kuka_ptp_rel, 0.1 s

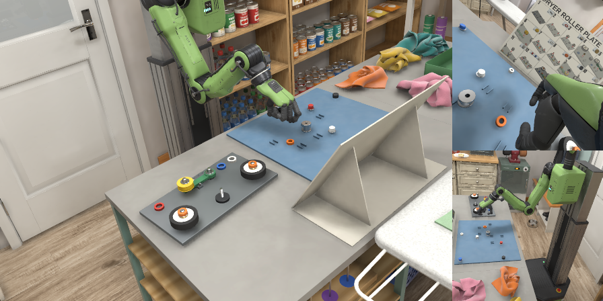R joints 21 -3 110 -94 -5, 555 -132 99, 0 0 -100, 100 8 0, 21, tips 17 22 106, 17 73 108, 7 44 74, -10 40 66. Torso joints 697. Base. Camera 1329 -1000 760, -65 53 -54, 68 72 -12

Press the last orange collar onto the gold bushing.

PTP_REL {A1 0.00, A2 -0.09, A3 0.03, A4 -0.02, A5 -0.05}
GRIP(21.8)
